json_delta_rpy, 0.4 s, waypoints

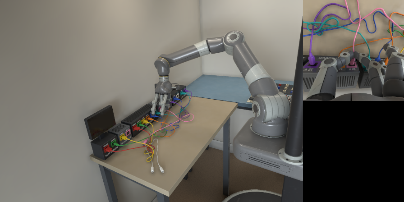R 639 -5 62, -3 14 -99, -14 98 14, 0, tips 0 -11 176, 30 95 176, 0 6 178, -30 95 176. Base. Camera -143 940 653, 63 -67 -40, -76 -64 -13

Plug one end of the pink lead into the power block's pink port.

{"arm": {"position": {"x": -1.0, "y": -0.6, "z": 1.8}, "rotation": {"roll": 0.1, "pitch": -0.6, "yaw": -0.5}, "thumb": {"thumb_x": 0.0, "thumb_y": -5.5, "thumb_z": -1.0}, "index": {"index_x": 0.0, "index_y": 21.1, "index_z": -11.5}, "middle": {"middle_x": 0.0, "middle_y": 5.2, "middle_z": -1.5}, "ring": {"ring_x": 0.0, "ring_y": 20.3, "ring_z": -11.3}}}
